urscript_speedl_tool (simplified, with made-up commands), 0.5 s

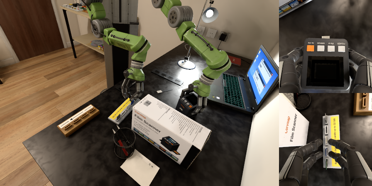R -4 487 519, -12 89 -44, -85 13 51, 13, tips 18 -14 147, 18 15 147, -18 15 147, -18 -14 147. L 299 509 503, -23 97 -11, -41 1 91, 79, tips 18 48 146, 18 -47 146, -18 -47 146, -18 48 146. Base. Camera 1303, 5 66 75, 100 -8 0

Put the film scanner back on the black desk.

right: speedl(in_tool([-0.019, 0.002, 0.047, 0.00, -0.02, 0.00]), a=5)
right: rq_move(229)
right: set_thumb([0.000, 0.000, 0.000])
right: set_index([0.000, 0.000, 0.000])
right: set_middle([0.000, 0.000, 0.000])
right: set_ring([0.000, 0.000, 0.000])
left: speedl(in_tool([-0.002, -0.001, 0.001, 0.00, 0.00, 0.00]), a=5)
left: rq_move(89)
left: set_thumb([-0.001, 0.084, 0.020])
left: set_index([-0.004, -0.119, 0.040])
left: set_middle([-0.004, -0.117, 0.040])
left: set_ring([-0.006, 0.119, 0.040])
set_base([0.000, 0.000, 0.000])
